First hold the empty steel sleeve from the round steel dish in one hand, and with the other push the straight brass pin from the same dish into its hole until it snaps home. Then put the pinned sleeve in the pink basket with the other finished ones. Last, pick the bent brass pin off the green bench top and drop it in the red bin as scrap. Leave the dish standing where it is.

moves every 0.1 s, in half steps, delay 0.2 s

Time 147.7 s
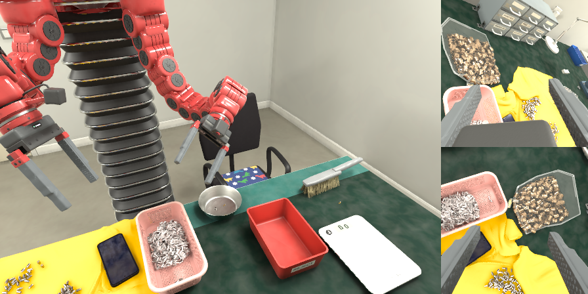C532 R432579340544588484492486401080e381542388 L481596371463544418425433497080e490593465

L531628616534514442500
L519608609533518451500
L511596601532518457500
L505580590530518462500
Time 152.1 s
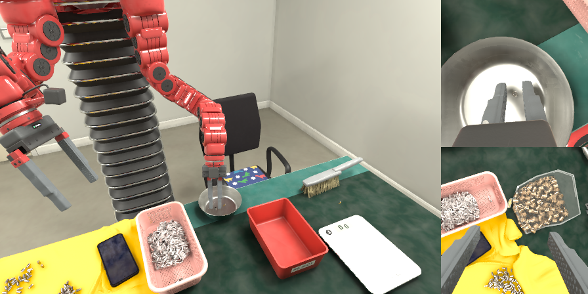C532 R432579340544588484492486401080e381542388 L489662409498587450400500504018e479604492

L497498501500500500496
hold
hold
L499498502500500500496
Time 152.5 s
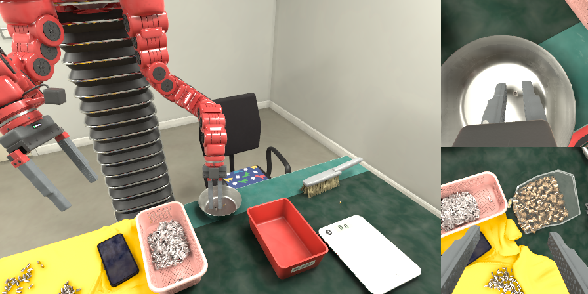C532 R432579340544588484492486401080e381542388 L489662409498587450400500504014e478604492

hold
L499498502500500500497
hold
L499498502500500500497
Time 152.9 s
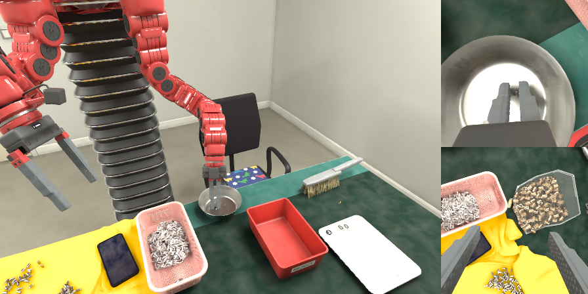C532 R432579340544588484492486401080e381542388 L489662409498587450400500504006e478604492

hold
hold
L499498502500500500505
hold
hold
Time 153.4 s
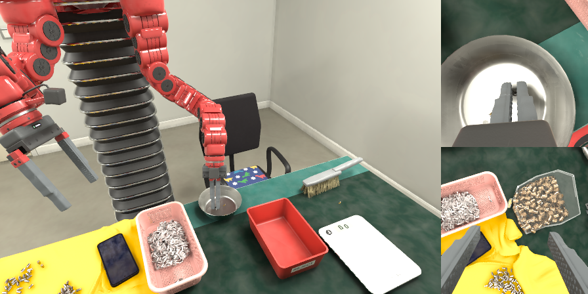C532 R432579340544588484492486401080e381542388 L489662409498587450400500504005e478604492

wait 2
R509502506500498494500 L500488500
R522508509501494486492 L499476502
R550522516506488470500 L500454500
R575534522507482455482 L499434502e518470499
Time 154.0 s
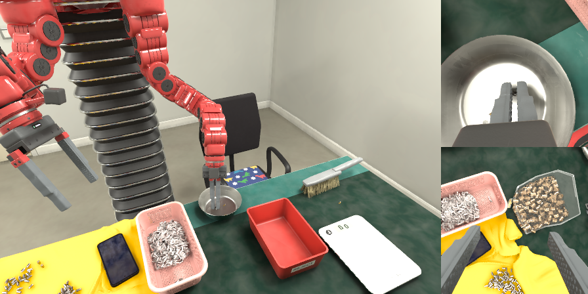C532 R432579340544588484492486401080e381543388 L489662409498587450400500504006e479604492

R597546532508478436500 L495410496e523460492
R608556541509478424488e494638519 L490394492499502502500e526456483
R598562552507484417500e504666545 L481392477499504502500e524460462
R581570561506490416488e507676568 L471398460499506502500e521464442
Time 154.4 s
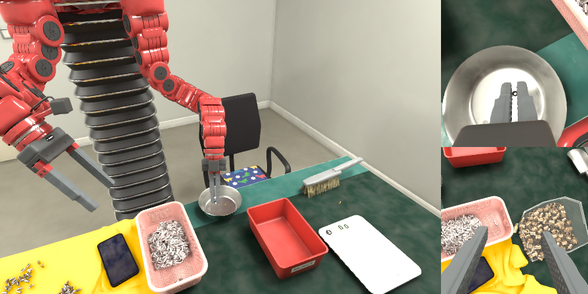C532 R443584342563578491499490401062e380552388 L489653409499586450400501504005e481600492

R556578570503500422500e511680597 L457414440499506502500e518464423
R530582576503506428490e512670617 L445426426500508500500e518454412
R504584581504514437500e512654632 L436434416500508500500e510454400
R483590590504516446491e511634640 L432440412500508500500e506446399
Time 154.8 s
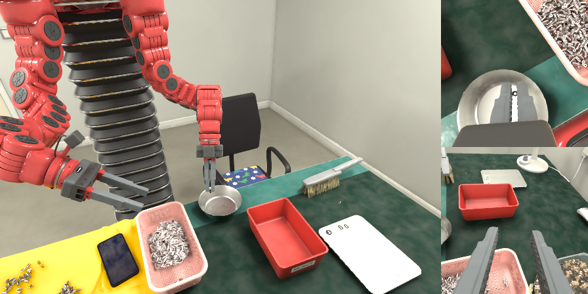C532 R457595351590543500503494400038e381579397 L485637404497586449400500506005e484594485

R467586594504518457500e510610642 L431440410500508500500e497448395
R455582596505518465497 L431440408498508499500
R470570587504514474500 L436444416498508499500
R491556565503512482500 L445450426498506499500
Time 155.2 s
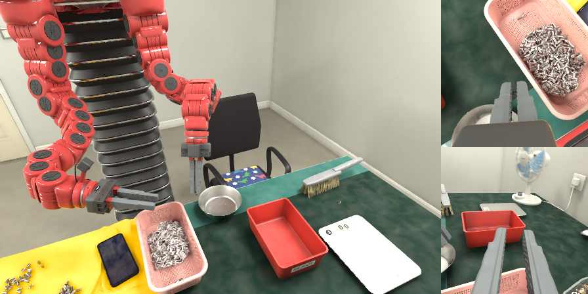C532 R456609364599512492493496400019e383602419 L475627390494587450401500511005e485585470

R514536540 L457464446
R525520519 L468474461500504500500e486476454
R520508508501500498500 L481482477
L489490489
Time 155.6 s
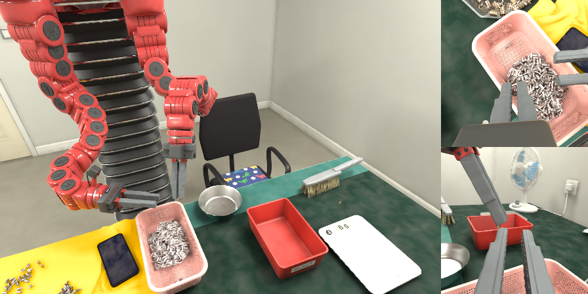C532 R454620376599501485485499401016e385611435 L466619377492586450401500515005e481580455

hold
hold
hold
hold
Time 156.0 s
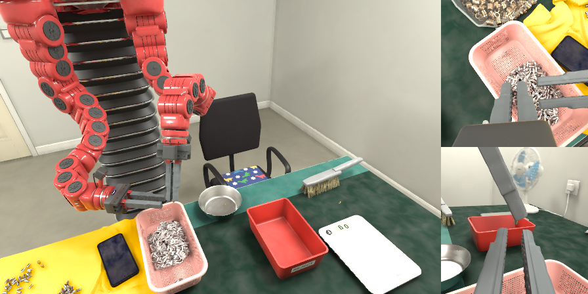C532 R456621377599500485485500401016e386611436 L463617374492586450401500516005e481578452

hold
hold
R497496501
R497494501
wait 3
